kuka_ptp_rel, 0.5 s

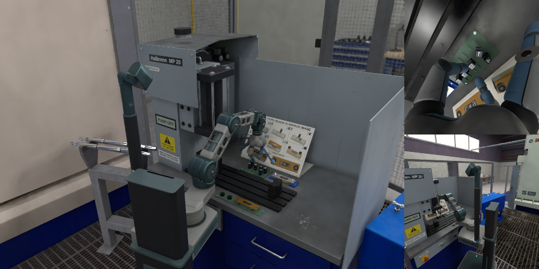R joints -2 16 43 67 0 71 6, 696 -104 78, -1 0 -100, 94 -33 -1, 28, tips 0 -24 157, 124 0 138, 0 23 157, -124 0 138. Torso joints 571. Base. Camera -967 -645 1034, 80 43 -42, 46 -89 -4

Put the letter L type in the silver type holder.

PTP_REL {A1 -0.85, A2 0.66, A3 1.39, A4 0.21, A5 0.25, A6 -1.74, A7 6.91}
GRIP(28.5)
